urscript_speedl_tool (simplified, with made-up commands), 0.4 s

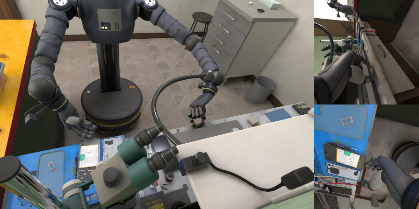R -168 606 374, 93 34 -15, -33 94 5, 45, tips 10 27 124, 22 87 125, 4 87 126, -12 87 122, -28 90 109. L 286 640 484, 18 70 -69, 94 8 33, 20, tips 17 -23 126, 21 -73 126, 6 -43 74, -10 -40 66, -21 -39 60. Camera 1427, 11 74 66, 99 -14 0

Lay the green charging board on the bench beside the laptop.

right: speedl(in_tool([-0.045, -0.009, -0.026, 0.00, 0.01, 0.00]), a=5)
right: rq_move(135)
right: set_thumb([0.000, 0.000, 0.000])
right: set_index([0.000, 0.000, 0.000])
right: set_middle([0.000, 0.000, 0.000])
right: set_ring([0.000, 0.000, 0.000])
right: set_little([0.000, 0.000, 0.000])
left: speedl(in_tool([0.000, 0.001, 0.002, 0.00, 0.01, 0.00]), a=5)
left: rq_move(243)
left: set_thumb([0.000, 0.000, 0.000])
left: set_index([0.000, 0.000, 0.000])
left: set_middle([0.000, 0.000, 0.000])
left: set_ring([0.000, 0.000, 0.000])
left: set_little([0.000, 0.000, 0.000])
